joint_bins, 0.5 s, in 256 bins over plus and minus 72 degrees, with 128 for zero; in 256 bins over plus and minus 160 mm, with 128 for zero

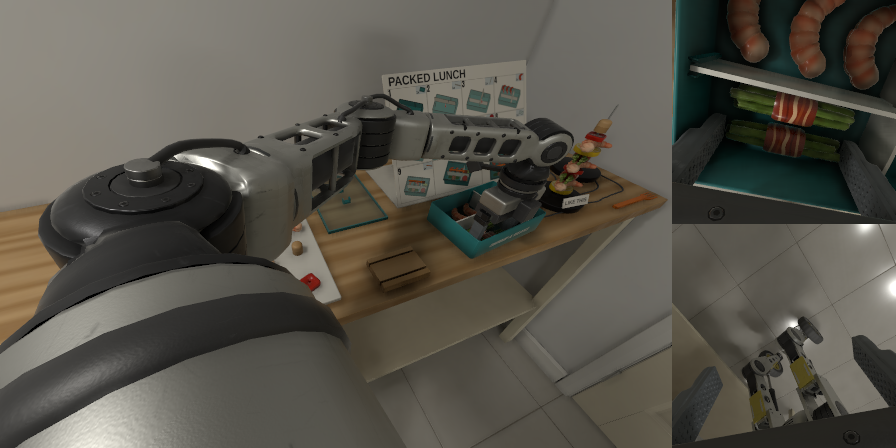R joints 149 64 -121 118 -58 100 -100, 330 -279 268, 0 0 -100, -50 -87 0, 110. L joints 80 34 -85 63 83 -86 115, 565 248 22, 0 0 -100, 100 -7 0, 95. Torso joints 402. Base. Head 59 43. Camera 83 71 421, 38 63 -68, 86 -51 0

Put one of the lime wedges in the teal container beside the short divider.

128 128 128 128 128 128 128 255 136 136 133 141 131 117 129 220 128 128 128 128 128 128
